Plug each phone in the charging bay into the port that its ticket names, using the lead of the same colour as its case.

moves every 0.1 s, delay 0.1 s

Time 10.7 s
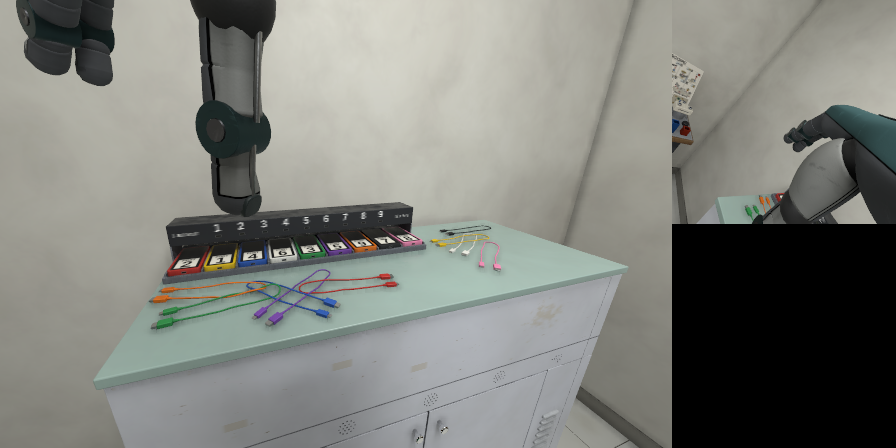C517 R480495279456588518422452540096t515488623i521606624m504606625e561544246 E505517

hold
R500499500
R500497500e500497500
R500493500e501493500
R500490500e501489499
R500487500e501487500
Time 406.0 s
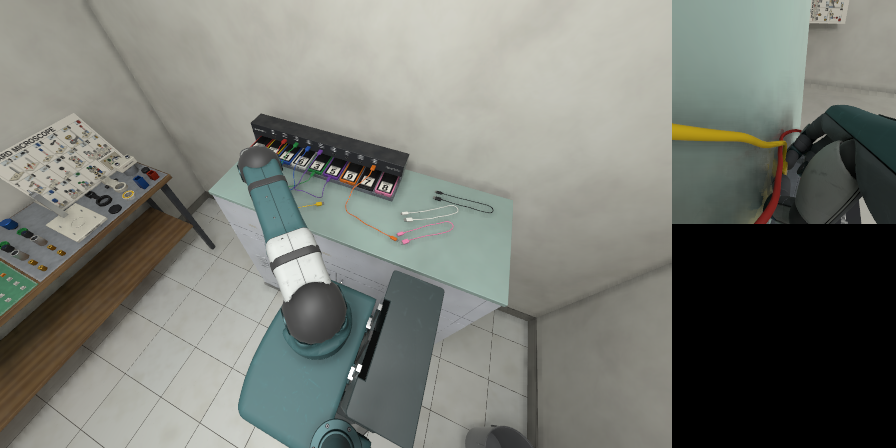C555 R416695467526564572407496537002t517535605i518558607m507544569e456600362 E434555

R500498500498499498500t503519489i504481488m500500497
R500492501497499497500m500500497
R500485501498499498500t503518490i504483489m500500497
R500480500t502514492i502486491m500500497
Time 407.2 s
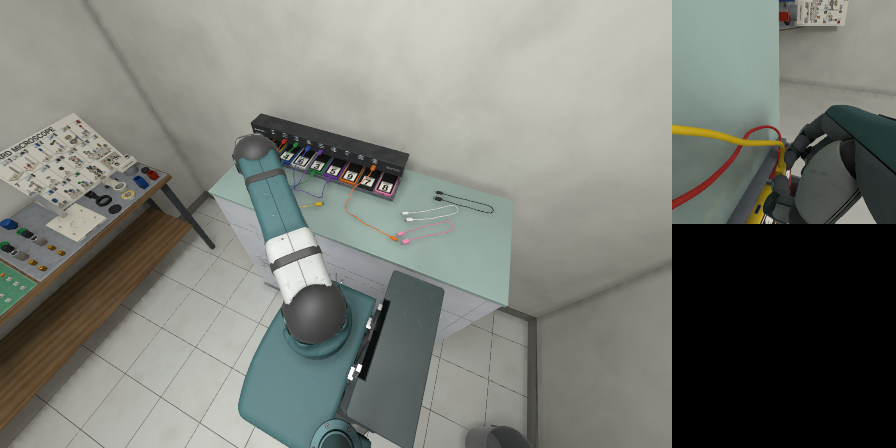C555 R416685467527564572407499536002t517534606i519557608m507545562e457591360 E434555

R508510501506500500500
R507509509
R506509514500502500500
R506509513
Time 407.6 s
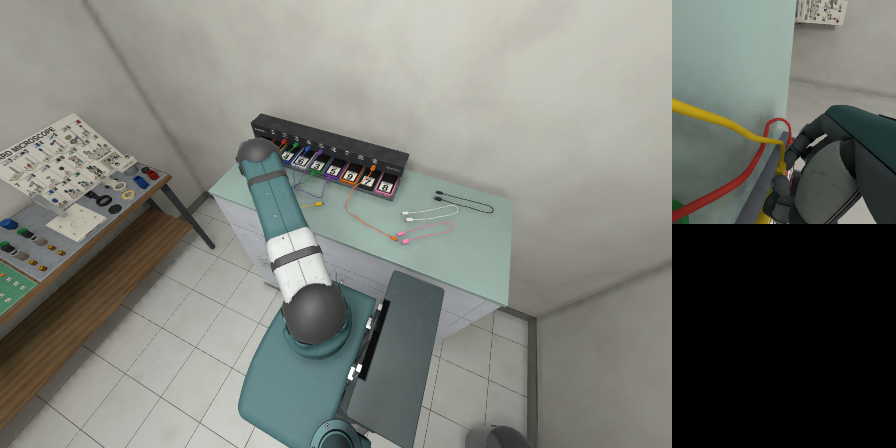C555 R419688470527560575407497536002t517534606i519557608m507545562e458596361 E434555

R504506507
R501502502501500500500
R500500500
hold
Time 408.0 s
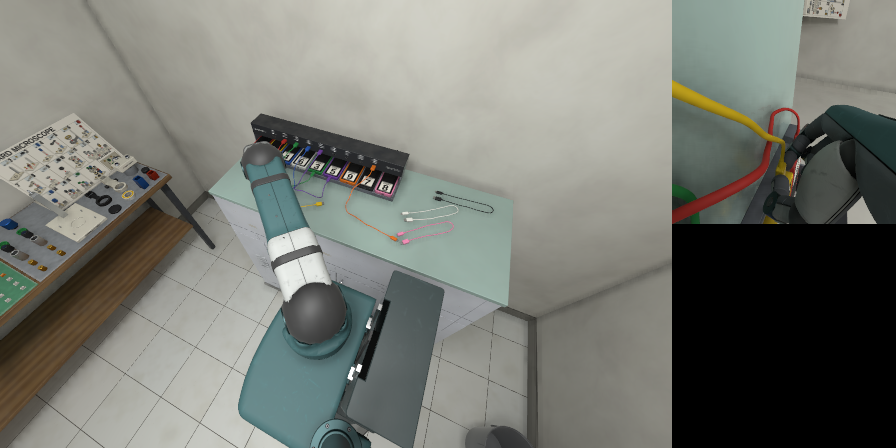C555 R420690472528560575407497537002t517534606i519557608m507545562e459598362 E434555

hold
R502499502500501502500
R504499505501502504500
R504499506501502503500
R503500505
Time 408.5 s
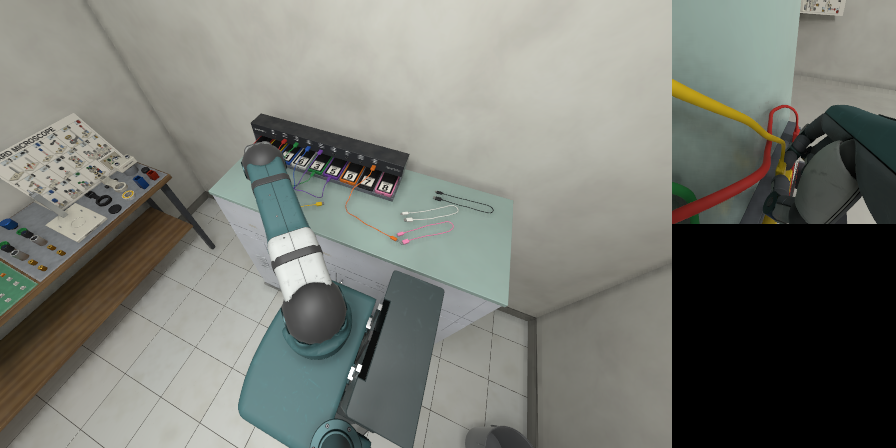C555 R421690473528560575408494539002t517534606i519557608m507545562e459599363 E434555

R502500504
R502500504
R502500504500500500500
R502500504
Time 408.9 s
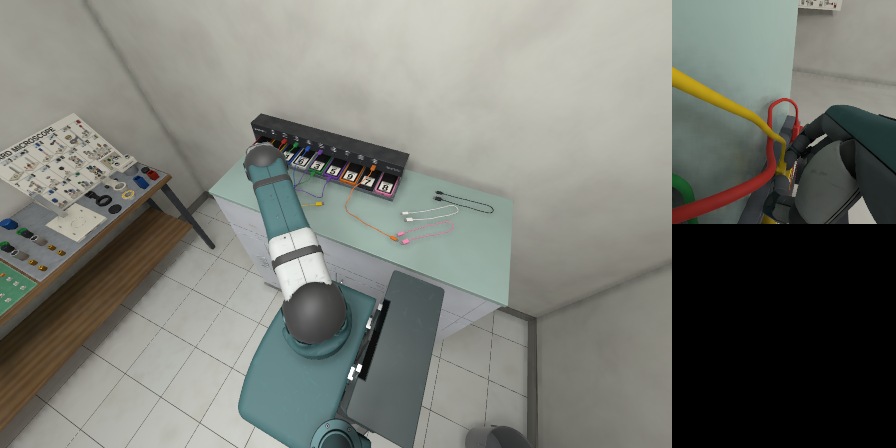C555 R422690475528560575408494540002t517534606i519558608m507545562e460601363 E434555

Rt502511495i502489493
Rt502513494i502487492
Rt502515492i502486490
R501501502500500500500t502517491i501484489
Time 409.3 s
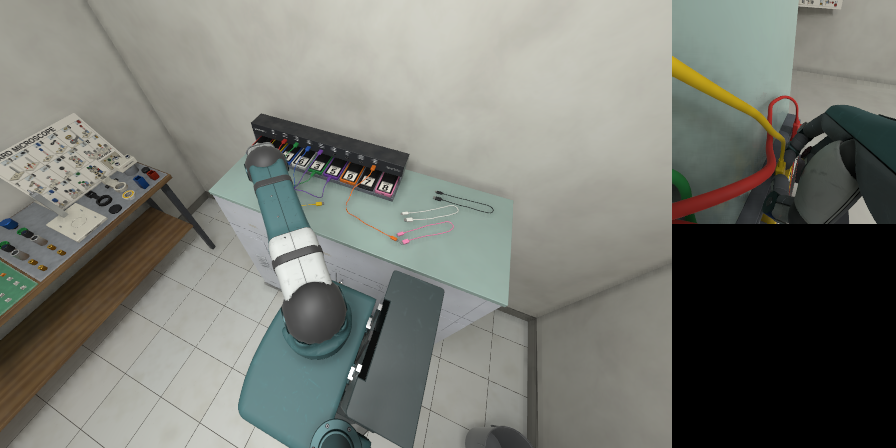C555 R422690475528560575408494540002t518535606i521557607m507545562e460601363 E434555

R500501501t503520489i503482487
R499500497
R497500492500499500500
R496501493t502518489i504483488
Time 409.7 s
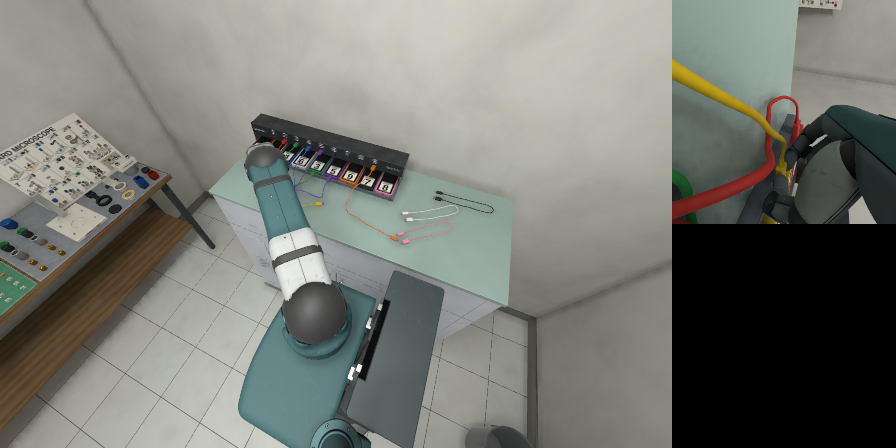C555 R422690474528560575408494539002t518534607i518558608m507545562e459600362 E434555

R498502497t501514492i503486491m500500499
R500502502t501510495i502490494m500501499
R502501504t501509496i502491495
R502500504500501500500i502491494
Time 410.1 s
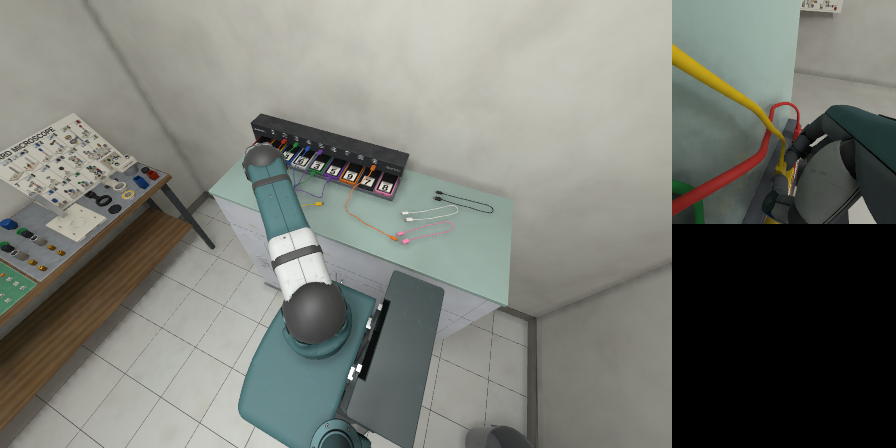C555 R421690474528560575408494539002t518534607i518557608m507546561e459600363 E434555

R502500503m500499501
R502500503
R502500504
Rt500510495i501490494
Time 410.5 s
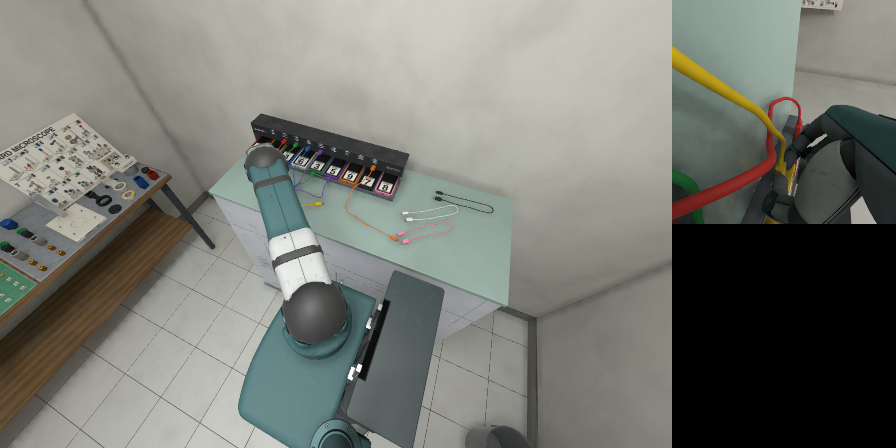C555 R422690475528560575408494540002t519534606i519558607m507545562e460601363 E434555

Rt501512494i502488493
Rt501514493i503487492
Rt501516491i503485490
R501500502t501519489i504483488
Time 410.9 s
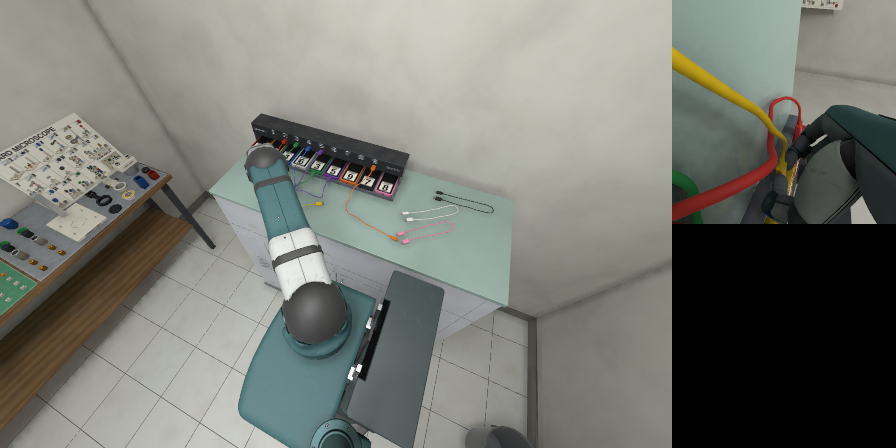C555 R422690475528560575408494540002t519534606i519558607m507545562e460602363 E434555

R499500497t502520488i504482488
R497500493500499501500
R496498494t501518489i504483488
R498497497t501514492i503486491m500501499
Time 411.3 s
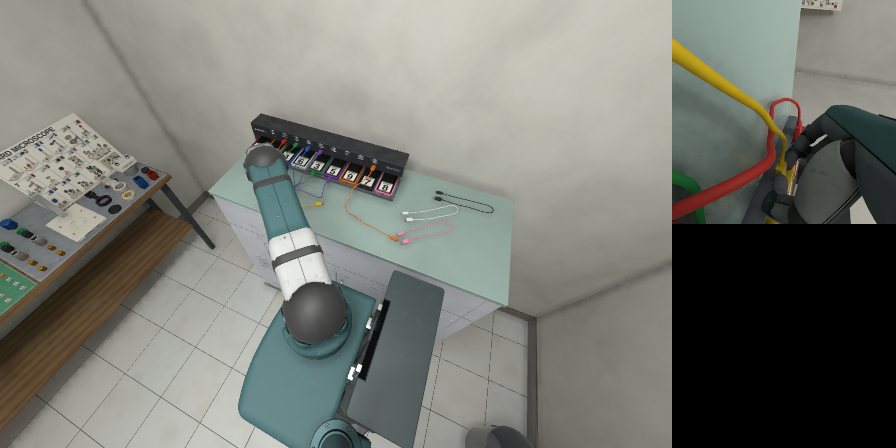C555 R421691473527560575408493539002t519534606i518558607m507545562e459600362 E434555

R501498501500500500500t500510495i502490494
R502500504t500509496i502491495
R502500505
R502500504m500499501
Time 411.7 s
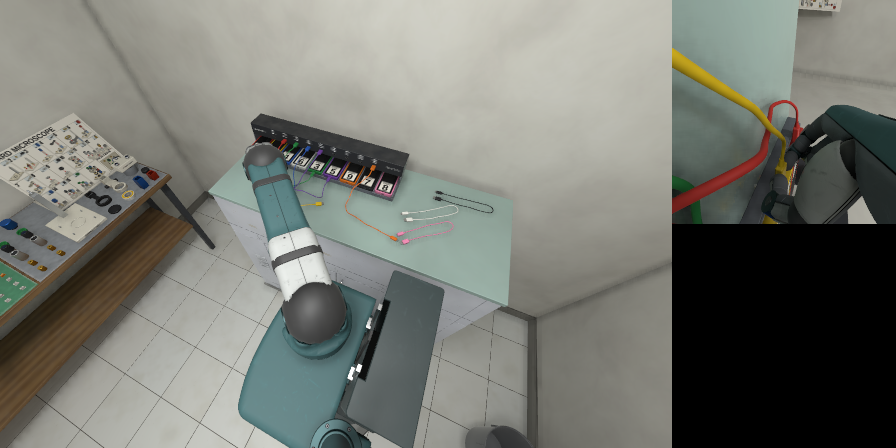C555 R421690474528560575408493539002t519534606i519558607m507546561e459600363 E434555

R502500503500501500500
R502500503
R501500503
Rt500511494i501489493
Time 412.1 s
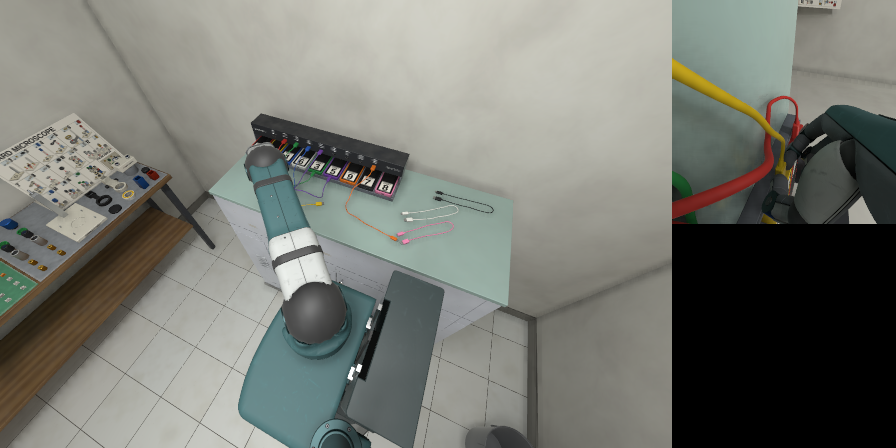C555 R422690475528560575409493540002t518534606i519558607m507545562e460601363 E434555

Rt500513493i502487492
Rt501515492i503486491
R501500502t501518490i504483489
R502501502t502519488i504482487
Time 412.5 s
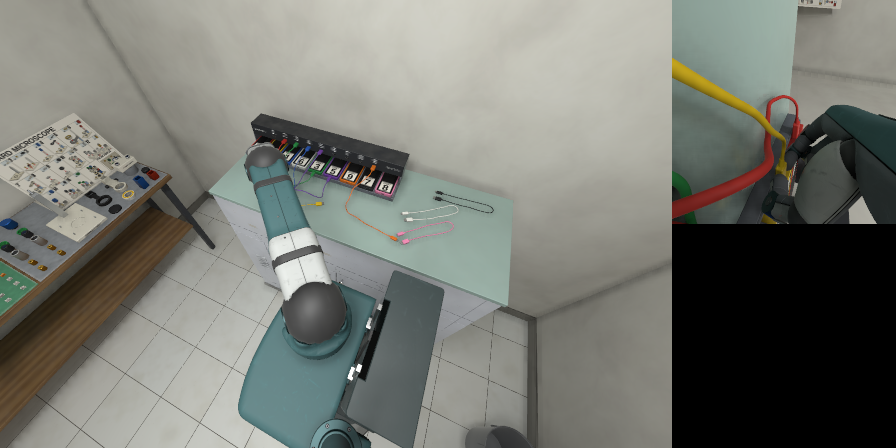C555 R422690475528560575409493540002t518534606i519558607m507545562e460601363 E434555

R503501502t501519489
Ri504482488
R503501503
R503501504
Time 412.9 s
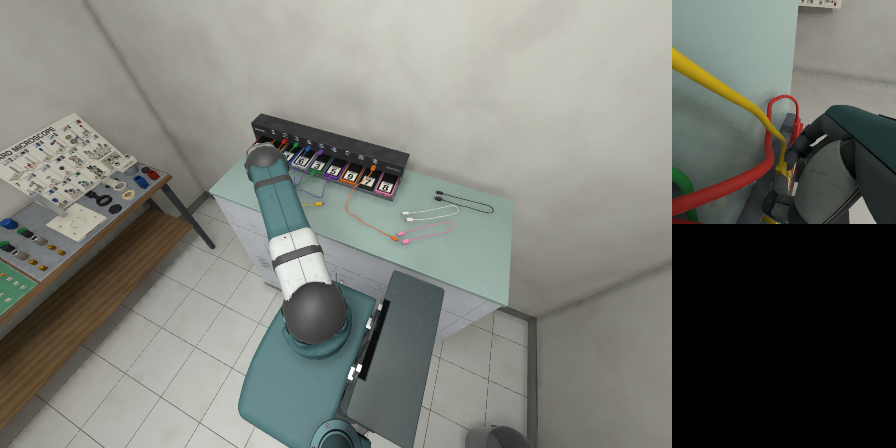C555 R423690475528560575409493540002t518534606i519558607m507545562e460601363 E434555

R504501505
R504501507500501500500
R505501508
R505501508t502519489i504483490
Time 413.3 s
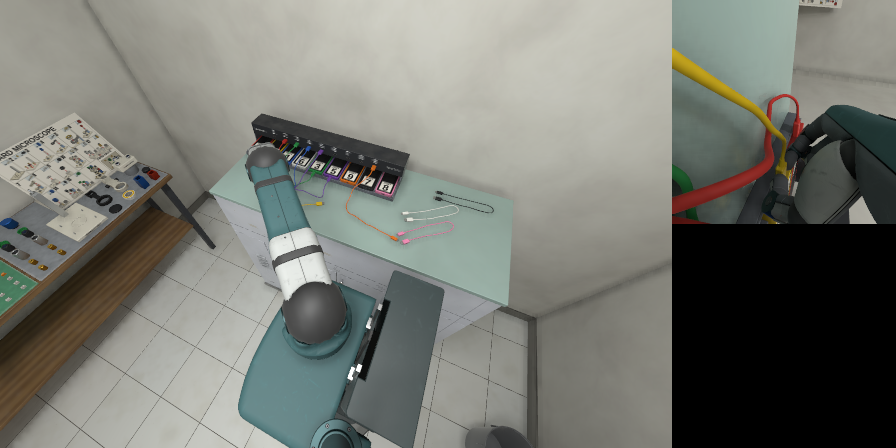C555 R423690476529560575409494540002t518534606i519558607m507545562e461602364 E434555

R505502509
R505502508
hold
hold
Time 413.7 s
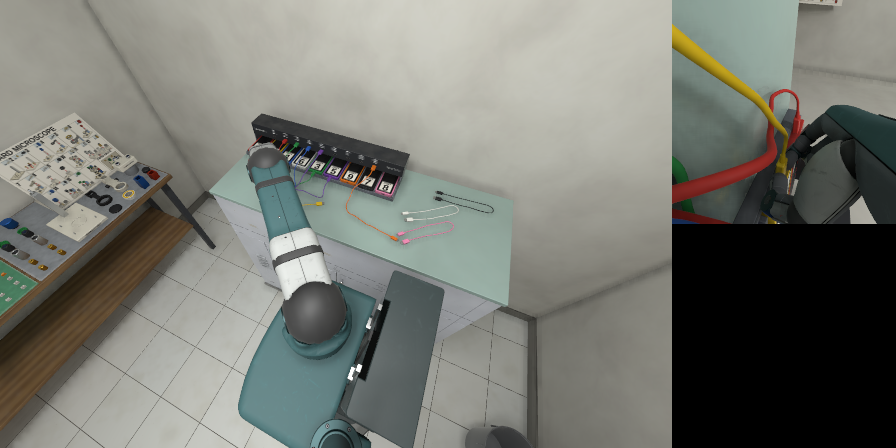C555 R424690478529560575409494541002t520535606i518558607m507545562e461603364 E434555

R502502503
Rt500517491i504482488
hold
Ri505481486
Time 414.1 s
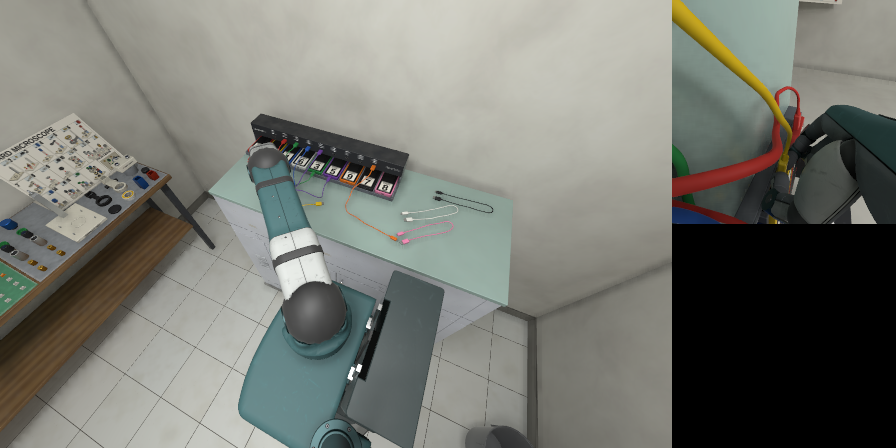C555 R424690478529560575409493541001t519536605i518558608m507545562e461603364 E434555

R501502500t501518490
R499502499t500509496i502489494
Rt501500500i500499500
Rt500498500i500502500
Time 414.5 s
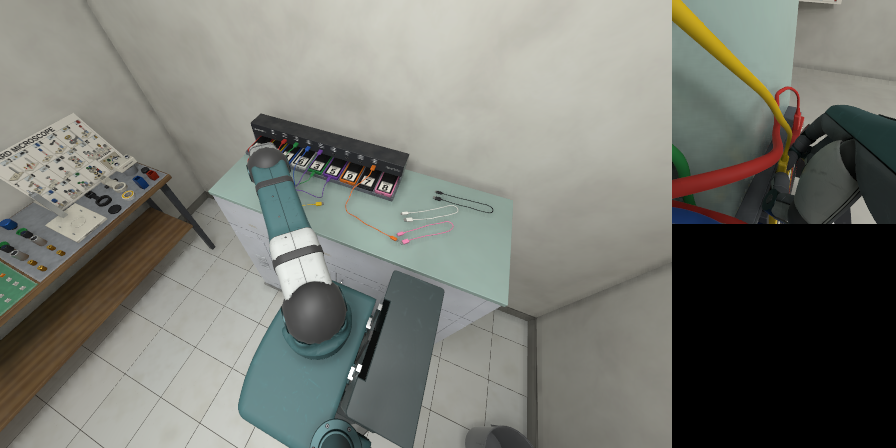C555 R423690477529560575409493541001t519536605i518558608m507545562e460602364 E434555

Rt500495500i499504500
Rt500495501i500504500
Rt500497500
R501500500t500499500i500503499m500499504
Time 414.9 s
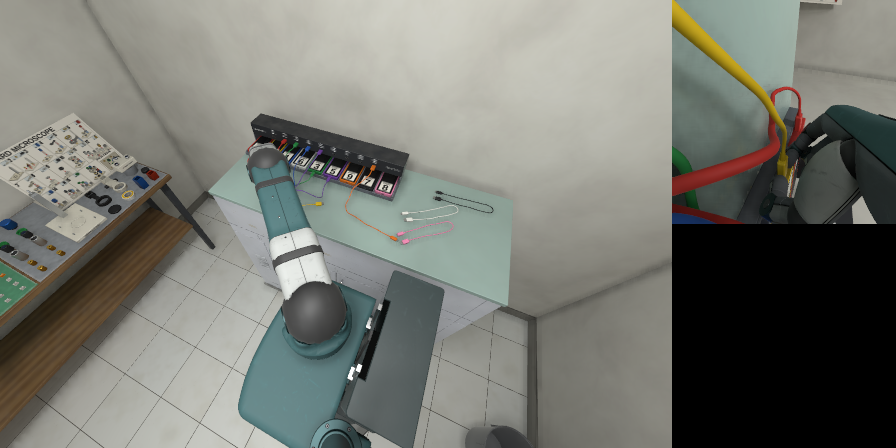C555 R423690477529560575409493541008t519531606i518562608m507545562e460603363 E434555

Rm500499505
R499500497t499499501m500500506
R496500491500499500500m500500506
R495500490t499504501i500496500m499500507
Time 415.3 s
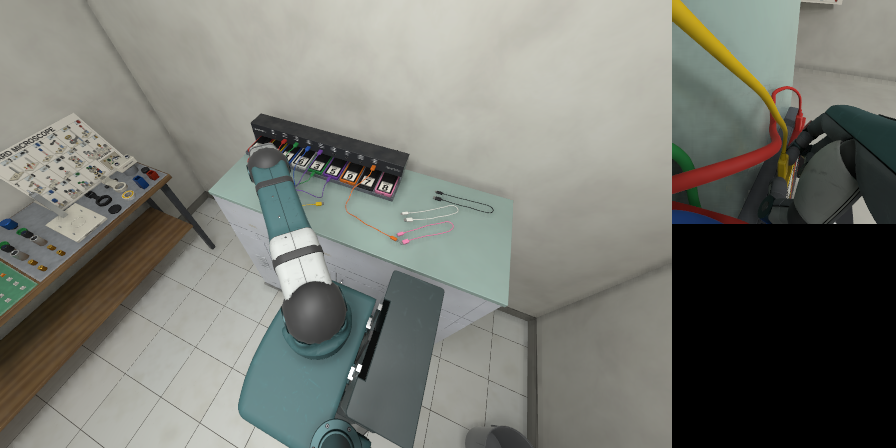C555 R423690476529560575409493540009t518530606i518565607m507544568e460601363 E434555

hold
Ri501496500
Rt500502500i501495500m500500501
hold
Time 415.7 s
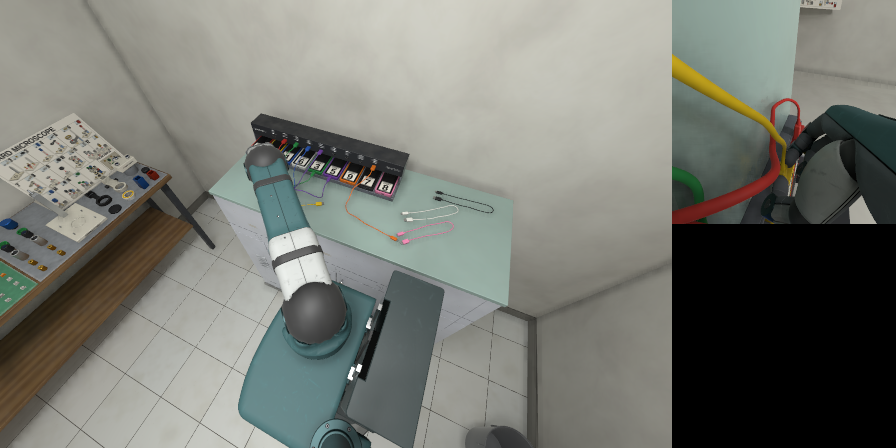C555 R422690474528560575408493540003t518534606i518561607m506544574e460600363 E434555

Rt500498500i499500500
Rt501505496i501494496m500500499
Rt502513492i503487492m500500497
Rt502518489i504483489
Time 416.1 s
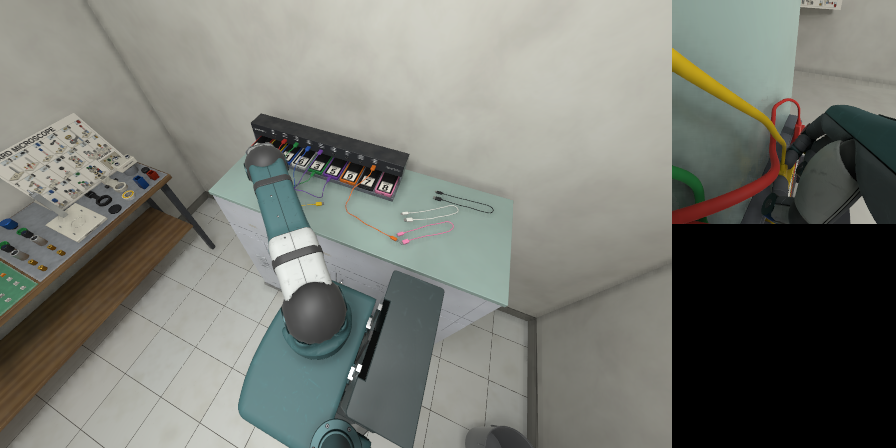C555 R422690474528560575408493540001t518535605i519559607m506544574e460600363 E434555

R500500499m500500497
R500500500t502519489i498482488m500500497
R501499502i503481488m500500497
R502499503m500500497
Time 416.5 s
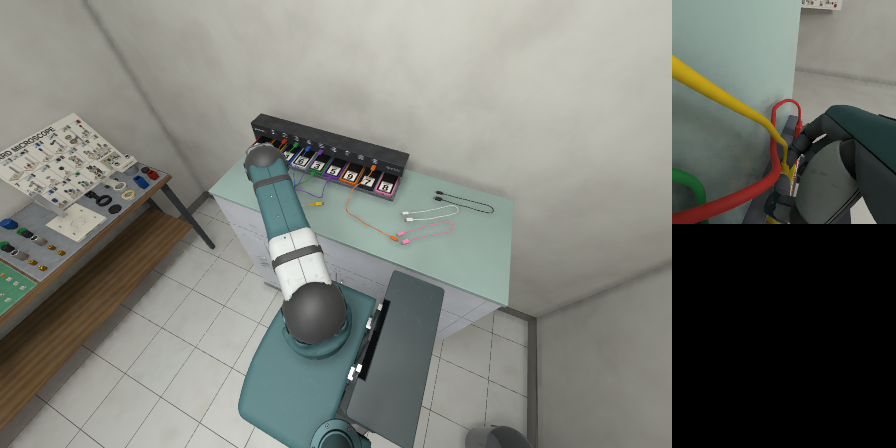C555 R422691474528560575408493540001t517535606i519558608m506544569e460601363 E434555

R503499504m500500497
R503499505
R503499506m500500497
R504499507
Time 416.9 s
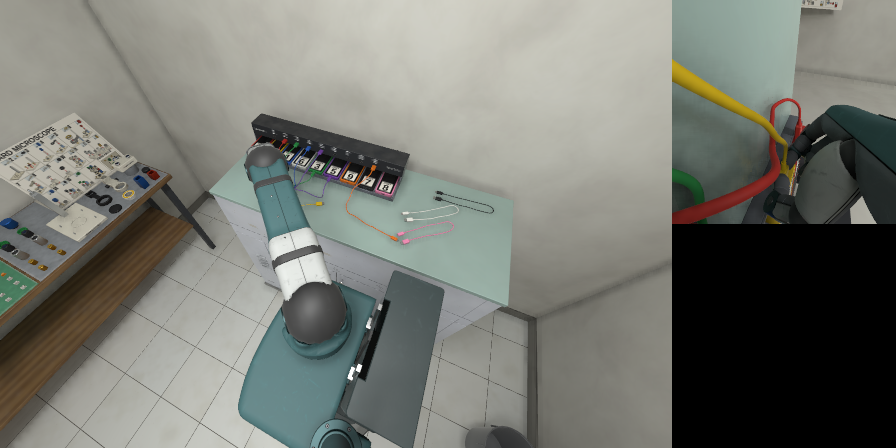C555 R423690475528560575408494540001t518535606i518559608m506544566e460601364 E434555

R505499508500501500500
Rm500501498
hold
R503500504
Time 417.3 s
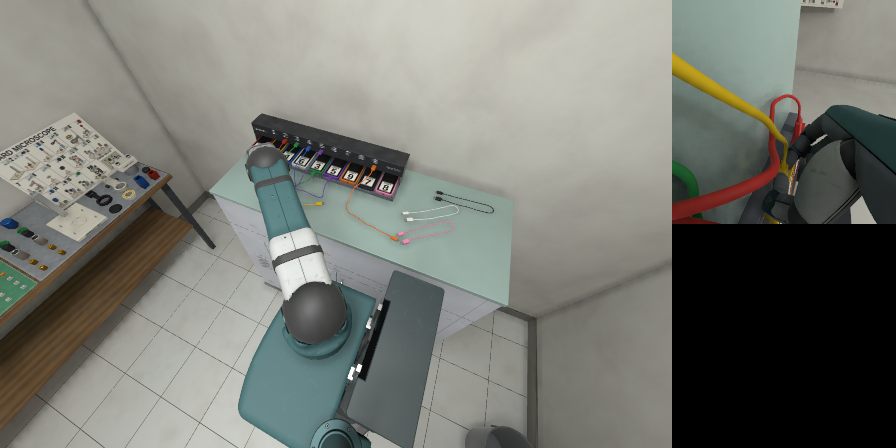C555 R423690476529560575409494540001t519535606i518559608m506544563e460601364 E434555

hold
R502500504
R502500503
R502500501
R501500501t501510495i502489494
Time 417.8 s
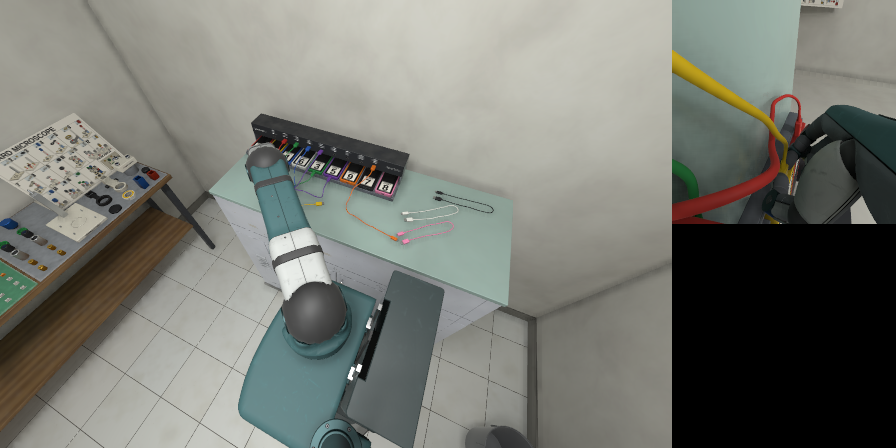C555 R423690476529560575409494540001t519535606i518559608m506545563e460601364 E434555

Rt500499500i500499500
R502500501t500497500i500502500
Rt500495501i499504500
Rt499493501i499507499m500499503
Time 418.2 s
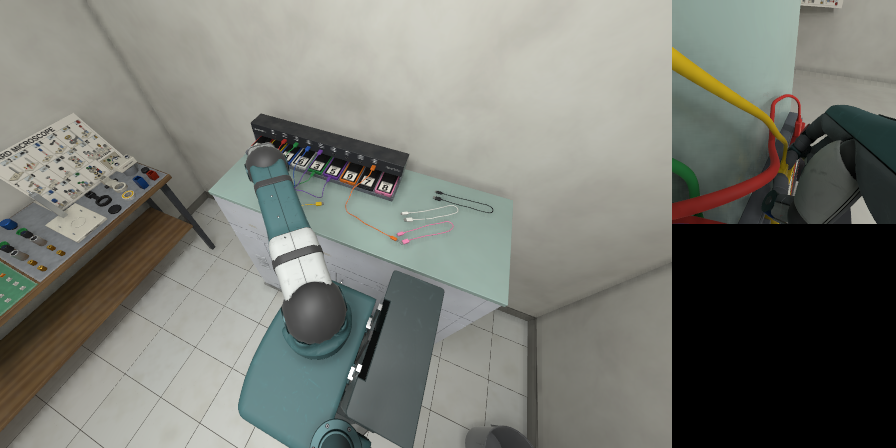C555 R423690475529560575409494540004t519534606i518560608m506545563e460601363 E434555

R499500500500500500500t499495501i499507500m500499506
Rt499498500i499504500m500500506
Ri500501500m500500506
R499497498t499490500i499511500m500500506
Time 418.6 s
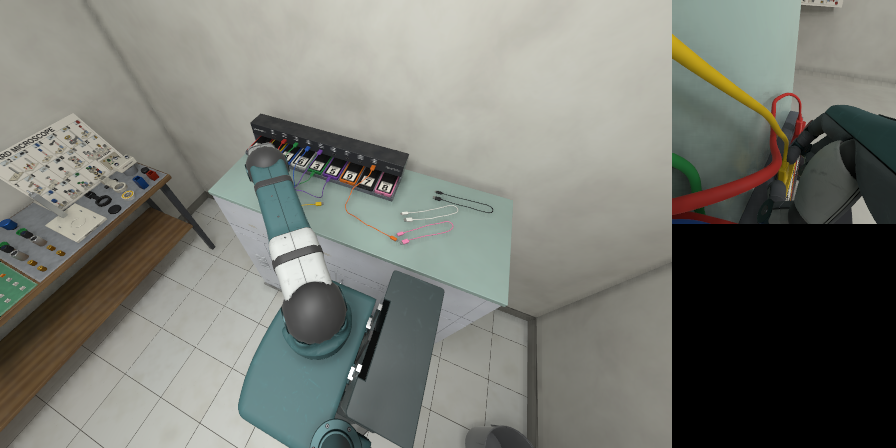C555 R423690475528560575409494540012t518528607i517567608m506544569e460601363 E434555

R498492494t497484509i498518511
R496487490500499500500t497484510
R495483486500499500500
R498480483499499501500t499494503i500502501
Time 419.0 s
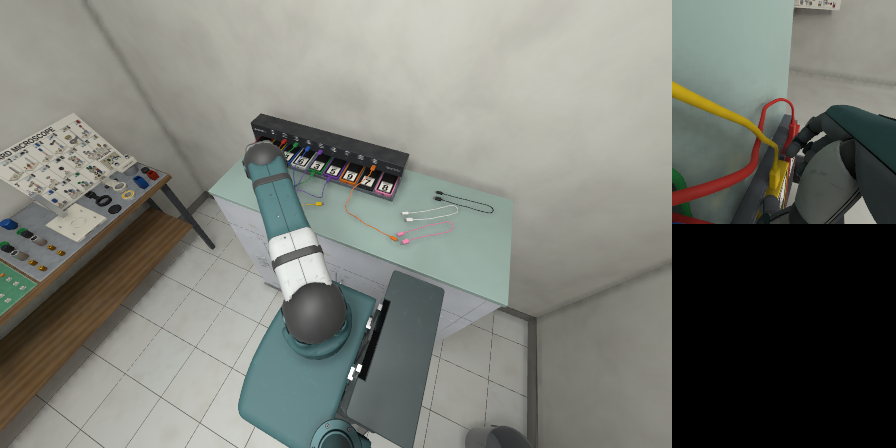C555 R421687472528560575408494539037t515512615i515585618m506544574e459594362 E434555

R504479479497501502500
R517483473493504504500t501498501
R533490468489509507500
R544496466486513508500
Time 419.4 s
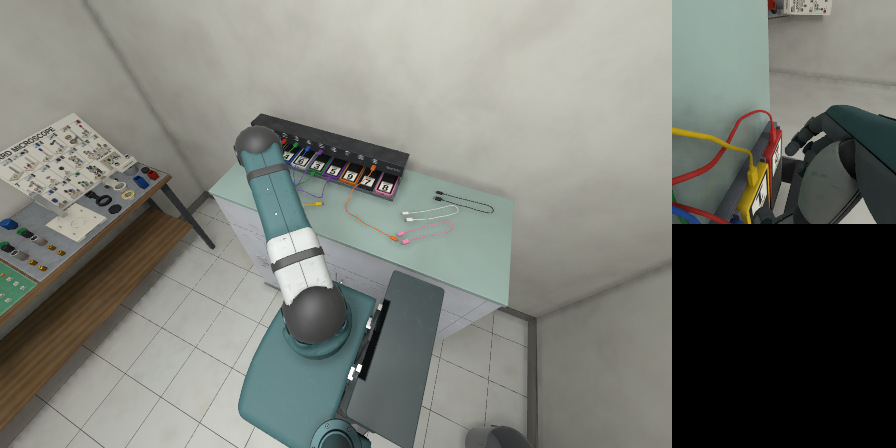C555 R426679462527566570410492543042t515508617i515586618m506544574e462579357 E434555

R549499465485514509500
R549499464486515509500
R549499464486516509500
R550499464486517509500
